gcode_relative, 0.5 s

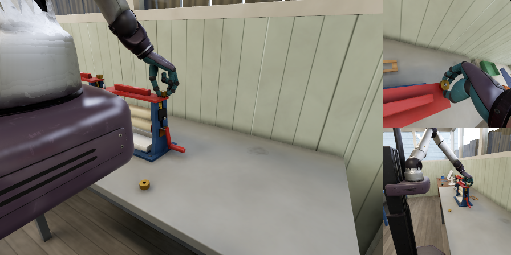R 525 172 229, 0 0 -100, 82 -57 0, 19, tips 8 30 124, 25 65 126, 6 63 124, -10 43 57, -22 42 52. Base. Camera -15 -266 397, 79 47 -40, 52 -85 2

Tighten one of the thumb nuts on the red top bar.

G91 G1 X0.0 Y-1.0 Z0.3 A0.0 B0.0 C-1.0 S2.9
M100 (thumb) -1.2 0.6 -0.7
M100 (index) -0.2 1.3 0.8
M100 (middle) 0.8 -0.7 0.3
M100 (ring) 0.2 0.0 -0.9
M100 (little) -0.3 0.2 0.4
